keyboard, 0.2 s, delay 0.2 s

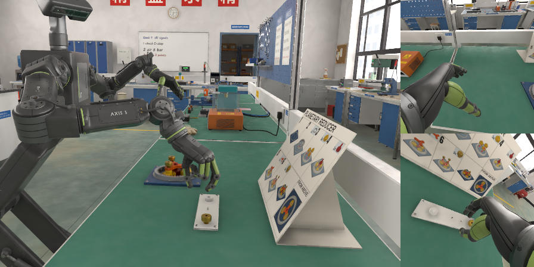R 4 312 852, 1 100 0, 96 -1 -28, 36, tips 15 21 124, 24 72 126, 6 72 125, -10 40 66, -21 39 60. L -140 145 1598, 18 84 -52, -95 1 -32, 96, tips 15 12 123, 21 -106 124, 4 -106 125, -13 -107 122, -28 -104 102. Base. Camera 399, 0 20 98, 100 -2 0

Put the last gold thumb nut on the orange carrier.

R> d6 f3 s20 e1
